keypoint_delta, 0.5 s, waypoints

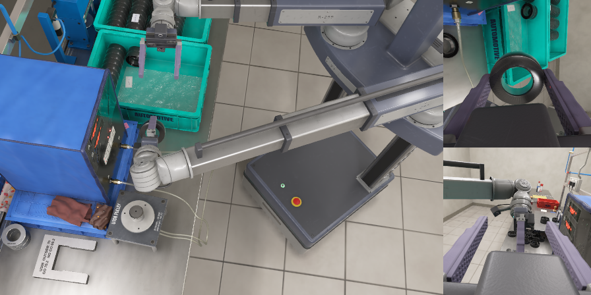R -107 970 691, 0 0 -100, -100 0 0, 80. L -127 1113 591, -3 60 80, 5 -80 60, 70. Camera 2201, 5 90 44, 100 -6 0

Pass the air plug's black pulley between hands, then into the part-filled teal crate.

R500500500 L515457521493407506501416577
